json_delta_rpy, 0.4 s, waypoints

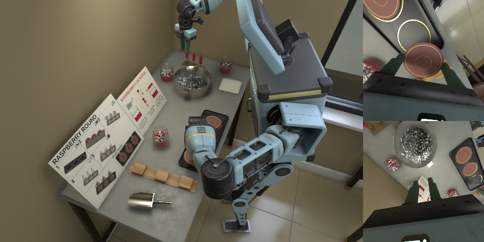R 420 -332 1187, 0 1 -100, -70 71 1, 24. L 348 170 950, 1 0 -100, -37 93 0, 97. Base. Camera 376 900 1970, 3 -68 -74, -100 -6 1

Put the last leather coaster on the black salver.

{"right": {"position": {"x": 0.0, "y": 0.4, "z": 0.0}, "rotation": {"roll": 0.1, "pitch": -0.2, "yaw": 0.1}}, "left": {"position": {"x": -17.2, "y": -49.1, "z": 16.0}, "rotation": {"roll": -0.4, "pitch": 0.1, "yaw": -1.6}, "grip": 0.82}, "base": {"forward": 0.3, "left": -0.3, "turn_left": 0.0}}
